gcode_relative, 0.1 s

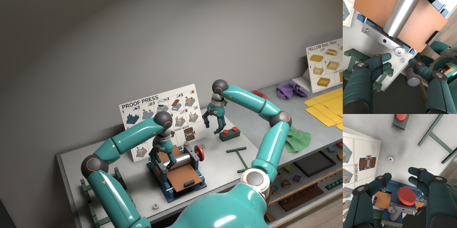R 481 -347 169, 1 8 -100, -96 -28 -3, 36, tips 0 -27 145, 12 26 146, -12 26 147. L 396 -9 190, -1 3 -100, -91 -41 0, 37, tips 0 28 145, 12 -26 147, -12 -26 146. Base. Camera -372 443 1177, 65 -42 -63, -54 -84 0

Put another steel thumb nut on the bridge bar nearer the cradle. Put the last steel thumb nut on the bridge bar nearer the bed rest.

T1 G91 G1 X0.5 Y4.2 Z1.0 A-1.1 B0.0 C2.0 S36.1
T2 G91 G1 X0.0 Y0.0 Z0.0 A0.0 B0.0 C0.0 S37.1
